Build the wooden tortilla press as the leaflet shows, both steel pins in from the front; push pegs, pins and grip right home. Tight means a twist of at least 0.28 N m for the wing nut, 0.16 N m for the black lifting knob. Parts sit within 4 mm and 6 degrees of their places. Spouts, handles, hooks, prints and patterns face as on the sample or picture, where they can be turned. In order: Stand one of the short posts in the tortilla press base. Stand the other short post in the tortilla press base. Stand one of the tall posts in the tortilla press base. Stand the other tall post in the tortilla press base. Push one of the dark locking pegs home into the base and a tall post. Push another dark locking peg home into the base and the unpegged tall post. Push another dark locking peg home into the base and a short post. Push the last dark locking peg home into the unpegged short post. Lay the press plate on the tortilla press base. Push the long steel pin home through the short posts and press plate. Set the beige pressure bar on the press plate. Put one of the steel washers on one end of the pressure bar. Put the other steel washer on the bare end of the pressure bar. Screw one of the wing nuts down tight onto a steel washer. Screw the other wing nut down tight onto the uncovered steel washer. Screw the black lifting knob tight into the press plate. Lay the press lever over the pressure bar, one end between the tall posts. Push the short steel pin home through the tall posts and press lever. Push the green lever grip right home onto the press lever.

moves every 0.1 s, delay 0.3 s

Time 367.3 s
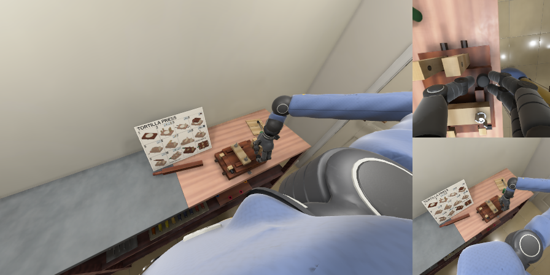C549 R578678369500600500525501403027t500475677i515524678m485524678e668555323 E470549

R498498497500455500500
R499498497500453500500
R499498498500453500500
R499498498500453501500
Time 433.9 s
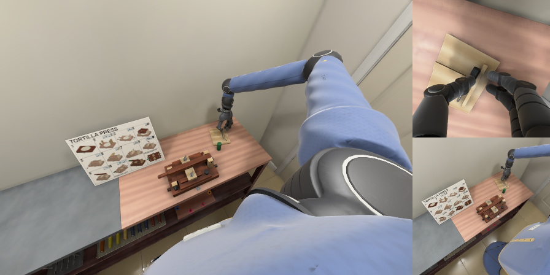C549 R532692442500600500582500557023t500477676i515522678m485522678e608554384 E470549

R498499514
R499499514
R499499513
R499499508
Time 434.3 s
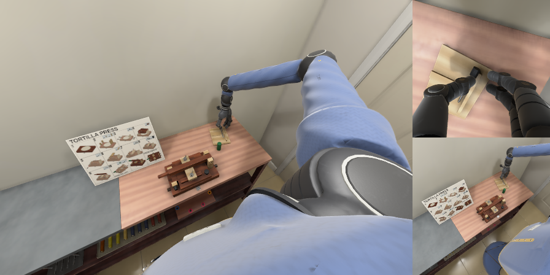C549 R532692449500600500582500557023t500476676i515522678m485522678e604554386 E470549

R499499504
R499497500t500501501
R498496499
R494494502504500501500
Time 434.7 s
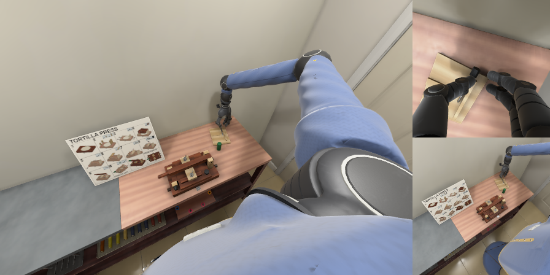C549 R531692453500600500582500557023t500476676i515522678m485522678e601554387 E470549

R489493505508500502500e503496499
R486494506510500502500e503499499
R485496506510500502500e501504500
R490497504t500499500
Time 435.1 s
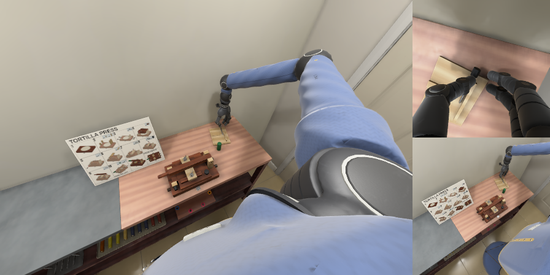C549 R530691455499600504582498556022t500477677i515522678m485522678e601554387 E470549

Rt500499499
R500499499501500500500
hold
hold
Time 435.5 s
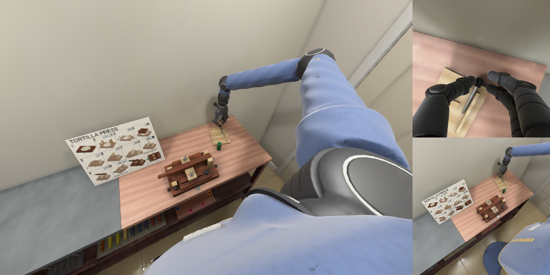C549 R525690458498599514583494556023t500477677i515522678m485522678e603553386 E470549

R499503497500497500500
R498507497500493500500
R498509498500494501500
R498509499
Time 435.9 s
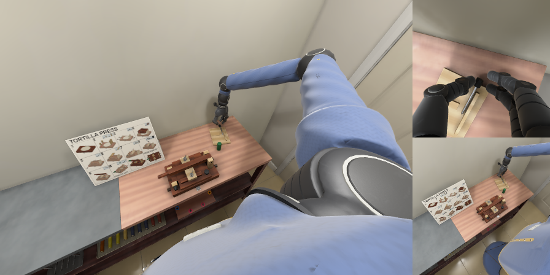C549 R525690458498599515582493557023t500476676i515522678m485522678e603553386 E470549

R499505499500499500500
hold
hold
Rt500504500i500495500m500496500
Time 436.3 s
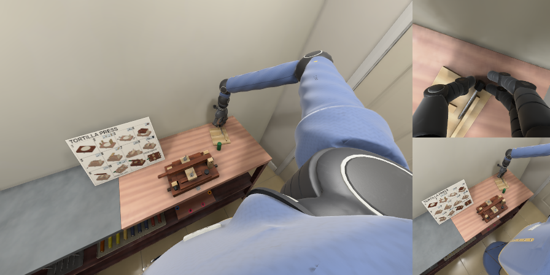C549 R524695458496599514578494562023t500476676i515522678m485522678e602555386 E470549

Ri500494500m500495500
Rt500504501i500494500m500495500
Rt500504501i500494500m500495500
Rt500505500i500494500m500495500
Rt500501500i500494500m500499500
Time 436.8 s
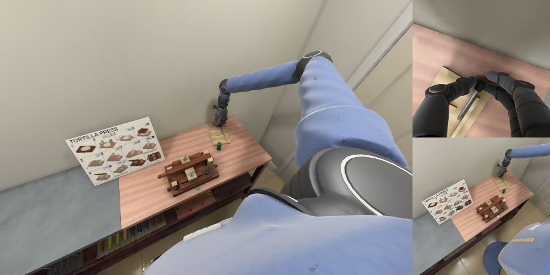C549 R524695458496599514578494562017t500479676i515519679m485519678e602555387 E470549

Rt500500499i500494499
Rt500507497i500496498m500494498
Rt500519492i500489494m500485494
Rt500528487i500482491m500477490
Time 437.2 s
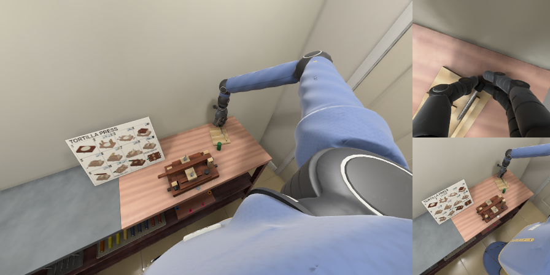C549 R524695458496599514578494562010t500482677i515512679m485516679e602555387 E470549

Rt500528485i500482491m500473487
Rt500525486i500488494m500470486
Rm500469486
Rt500524487
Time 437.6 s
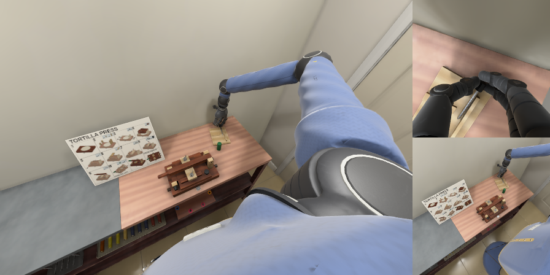C549 R524695458496599514578494562000t500487675i515501673m485518679e602555387 E470549

hold
R500497499
R500490498
R499483498
R499477499
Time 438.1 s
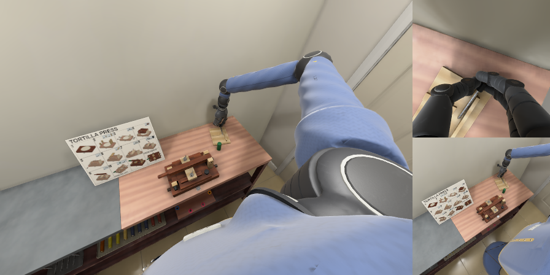C549 R524695458496599514578494562000t500488675i515498672m485518679e602555387 E470549

R500475499
R500478498
R500483498
R500491499
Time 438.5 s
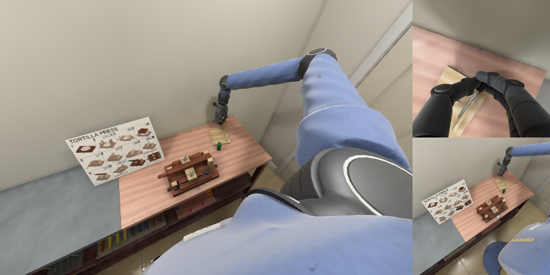C549 R524688458496599515578494562000t500488675i515498672m485518679e604553386 E470549

R499496499
Rt500523488m500468485
hold
hold
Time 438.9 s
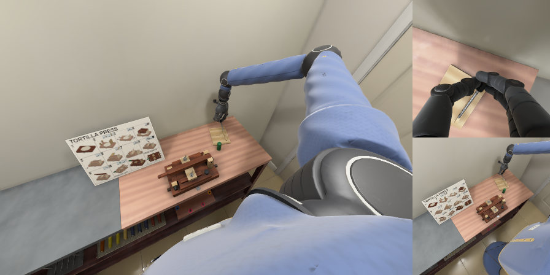C549 R524683458496599515578494562000t500488675i515498672m485518679e605550385 E470549

B497507500
B493520500
B489532499
B485543499
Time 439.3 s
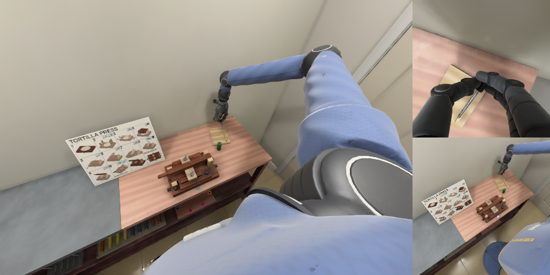C549 R524683457496599514578494562000t500488675i515498672m485518679e605550385 E470549

B482551499
B482555498
B482554499
B482549500
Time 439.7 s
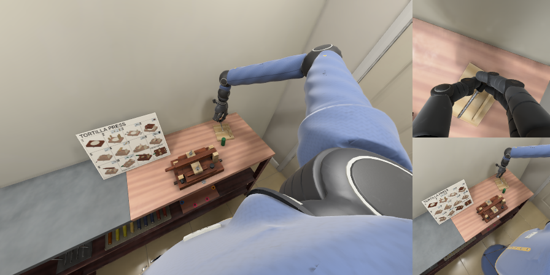C550 R523682456496599514578494562000t500488675i515498672m485518679e606549386 E470549

B484541501
B489530501
Rm500467484 B493518500
hold
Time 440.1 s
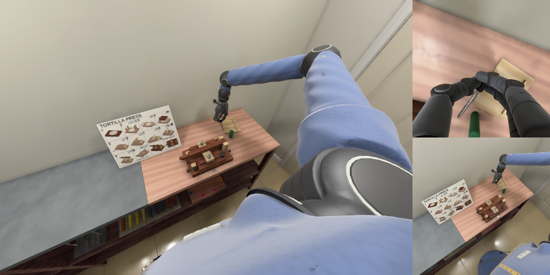C549 R525682458496599515578494562000t500488675i515498672m485518679e608550388 E470549

hold
hold
hold
hold
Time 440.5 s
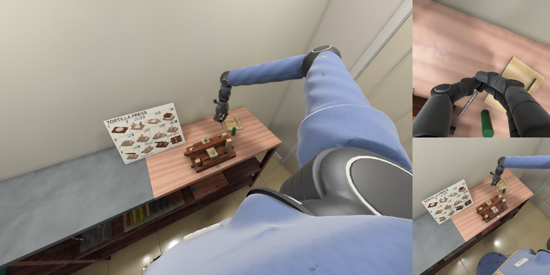C549 R525683459496599515578494562000t500488675i515498672m485518679e606550386 E470549

hold
hold
Rt500522489m500467483
hold
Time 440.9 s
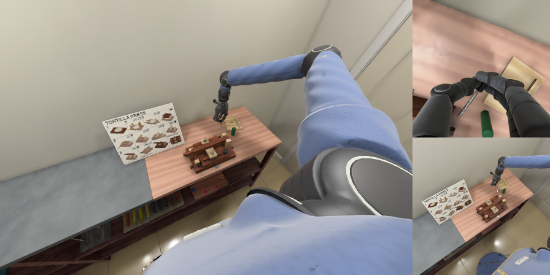C549 R524682457496599514578494562000t500488675i515498672m485518679e605550385 E470549

hold
R500487495500503500500
R502476490499507501500
R505472479498516503500
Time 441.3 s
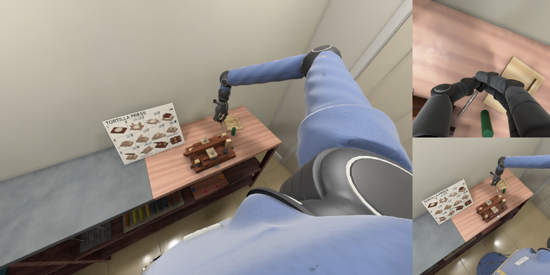C549 R524683458496599514578494562000t500488675i515498672m485518679e605550385 E470549

R509474468497525504500
R510474464496530504500
R510475462495532504500
R509477461494533504500e524496485
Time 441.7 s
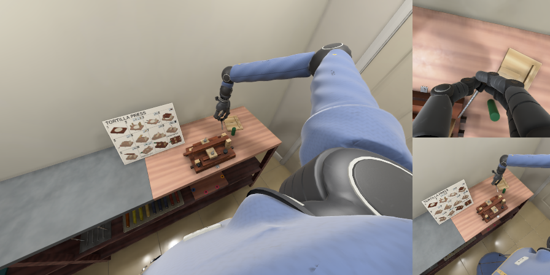C549 R526674451495599514588498547000t500488675i515498672m485518679e611548382 E470549

R510480461494533504500
R510484460494533503500
R510488460494533503500
R511492461494533503500
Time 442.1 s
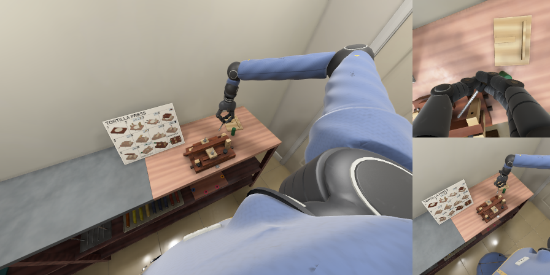C549 R530664435494599510600506499000t500488675i515498672m485518679e623547375 E470549

R511495460494533502500
R510497460494533502500
R510498460494533502500
R511499460494533501500
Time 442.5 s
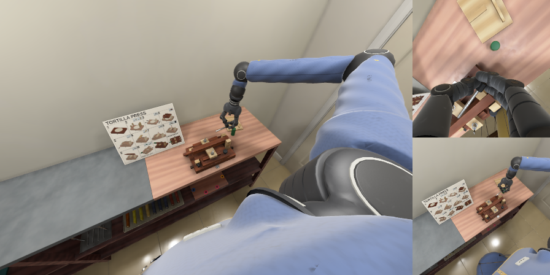C549 R535660418492600506586509450000t500488675i515498672m485518679e633548367 E470549

R511501460493533501500
R510503461493533501500t500522489m500466482
R510504461493533500500e518501482
R510506460493533500500e518501482
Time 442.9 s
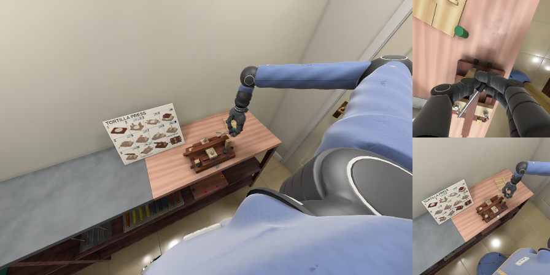C549 R539659401491600502550506414000t500488675i515498672m485518679e642550359 E470549

R510508461494532500500e518503480
R511510461493533499500
R510511461493533499500
R509513464494530499500
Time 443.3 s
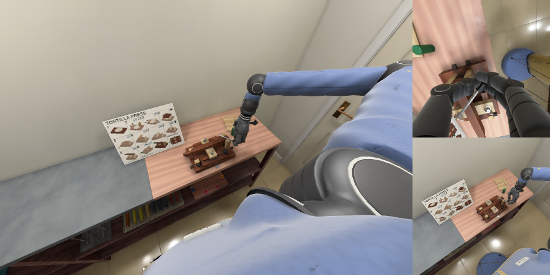C549 R544662384490599497502497400000t500488675i515497672m485517679e649550351 E470549

R508514469494527499500
R503515481496519499500
R499514494498509499500
R498508500499504500500
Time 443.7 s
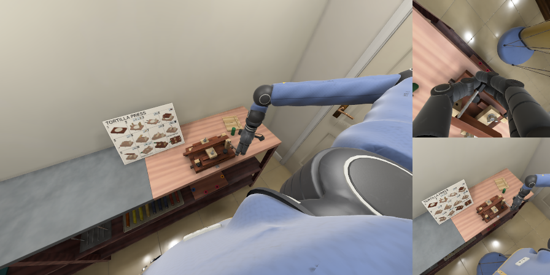C549 R548668368488599493455488412000t500488675i515497672m485517679e655552344 E470549

hold
hold
R500498497
hold
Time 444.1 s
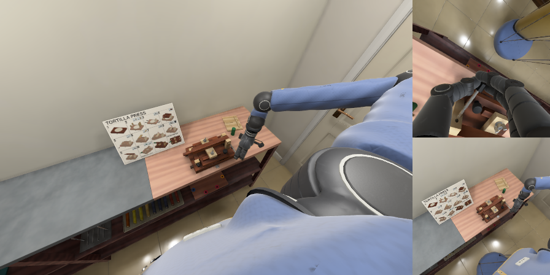C549 R548674365488599491443486419000t500488675i515497672m485517679e655553343 E470549

hold
R499498500499499500500t500521490
R498498501499498500500
R497498501499498499500
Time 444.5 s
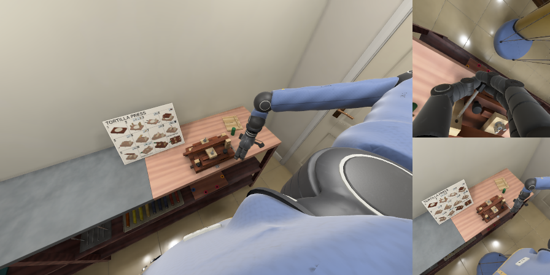C549 R548673365488599491443486419000t500488675i515497672m485517679e656553343 E470549

R498498501
R498498501
R499498501
R499498501
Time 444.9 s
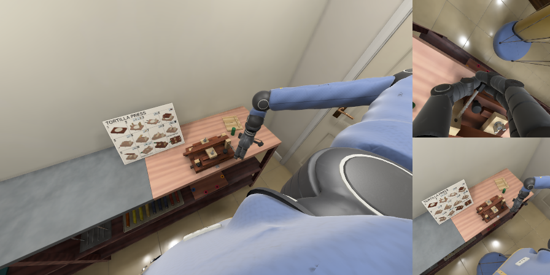C549 R548673366489599489445485418000t500487676i515497672m485517679e654553345 E470549

R498498501
R498498502
R498498502
R498498502
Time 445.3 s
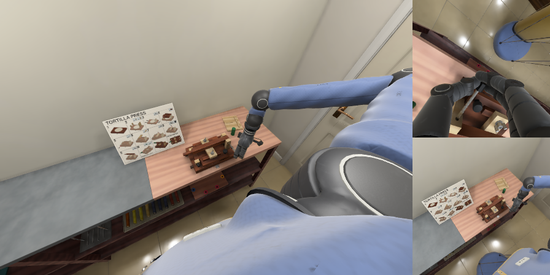C549 R547673367489599489445485418000t500487676i515497672m485517679e654553346 E470549

R498499502t500522490m500466482
R497499502
R497498503
R497498504
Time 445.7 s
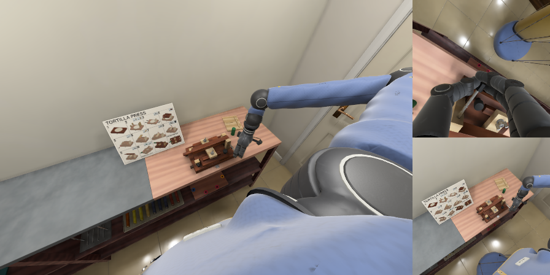C549 R547673368489599489445485418000t500487676i515497672m485517679e653553347 E470549

R496498504
R496498505
R496498506m500465481
R496498505
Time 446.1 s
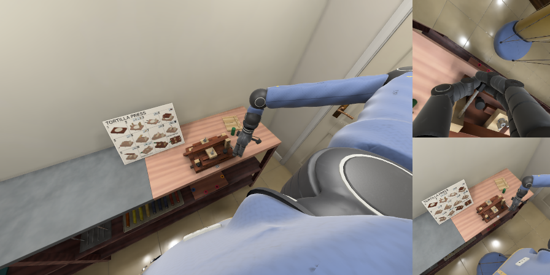C549 R546673370489599489445485418000t500487676i515497672m485517679e652553348 E470549

R500498498
hold
hold
hold
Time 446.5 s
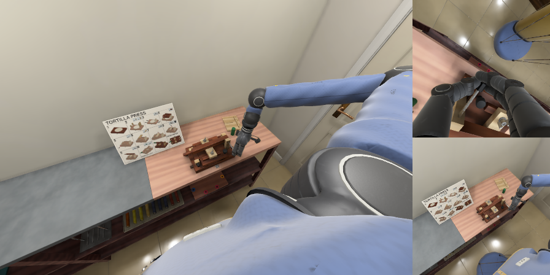C549 R545673371489599489445485418000t500487676i515497672m485517679e651553349 E470549

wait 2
R498498499
R498497501
R498497503499500500500
R497498505
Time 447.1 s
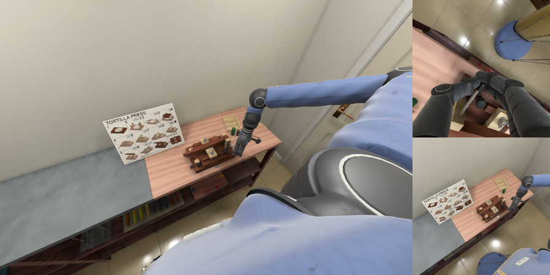C549 R546673370489599489445485418000t500487676i515497672m485517679e652553348 E470549

R496498506
R496497507
R496497507500500500500
R496497507
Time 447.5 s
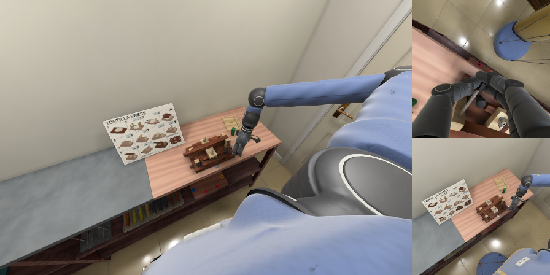C549 R545673371489599488445484418000t500488676i515497672m485517679e651553350 E470549

R496497507500501499500
R496498507
R496498507500500500500
hold
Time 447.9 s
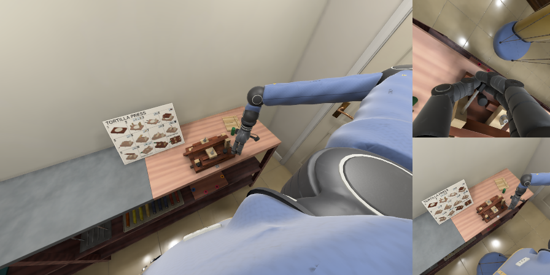C549 R545673373490599487445483418000t500488676i515497672m485517679e649553351 E470549

hold
hold
hold
R496498504501501499500
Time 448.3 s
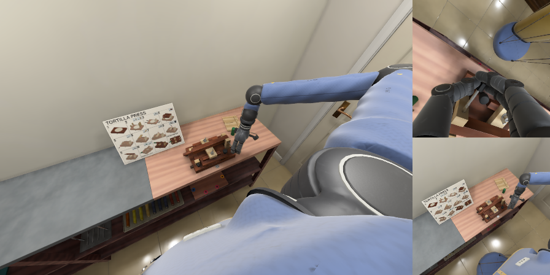C549 R544673375490599486445483418000t500488676i515497672m485517679e648553353 E470549

R495498506
R495498507501501499500
R495498507501501498500
R495497507502501498500t500521490m500464480
R495497507502500498500
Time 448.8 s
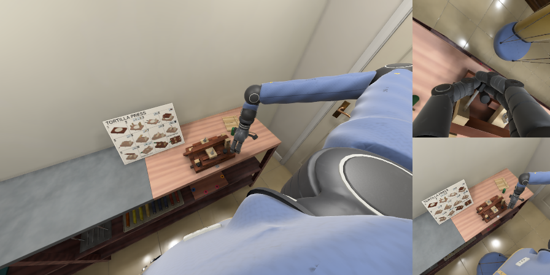C549 R544673376491599486444484418000t500488676i515497672m485517679e647553354 E470549

R495498507
R495498507502501499500
R495498507502501498500
R495498507
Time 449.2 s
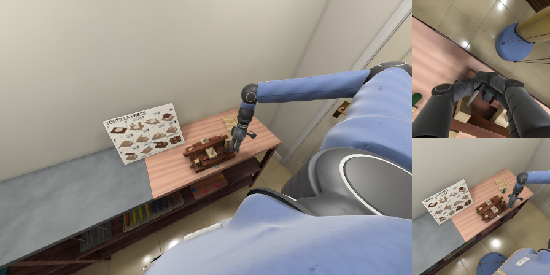C549 R543672378494599488444486418000t500488676i515497672m485517679e644553357 E470549

R495498507501501498500
R495498507502501498500
R495498507502500498500
R495498507502500498500
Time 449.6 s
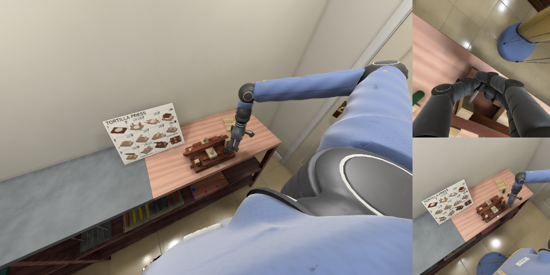C549 R542672380496599489443489418000t500488676i515497672m485517679e642553360 E470549

R495498507
R495498507502501498500
R495498507
R495498507501500498500
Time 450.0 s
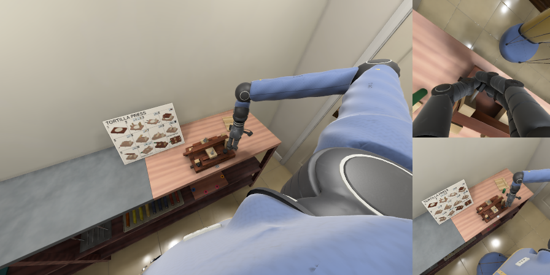C549 R540672382500600490443492418000t500488676i515497672m485517679e638553363 E470549

R496498507502500498500
R495498507
R495498506501501499500
R496498506
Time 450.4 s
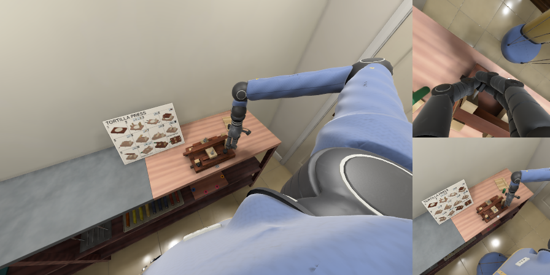C549 R539672384503600491443494418000t500488676i515497672m485517679e635554365 E470549

R496498507
R496498507e498496502
R496498507
R495498507
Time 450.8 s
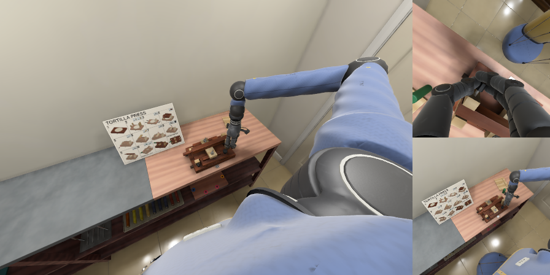C549 R538672386504600492443495418000t500488676i515497672m485517679e633554367 E470549

R496498507
R496498507
R496498507
R496498508t500520491m500463479
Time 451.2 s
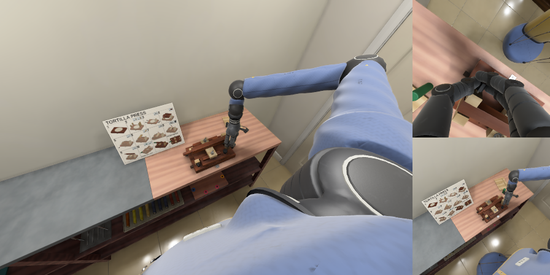C549 R538672388504600492443495418000t500488676i515497672m485517679e632552369 E470549

R496498508
R495498509t500526484m500471487
R499498498501500500500
hold
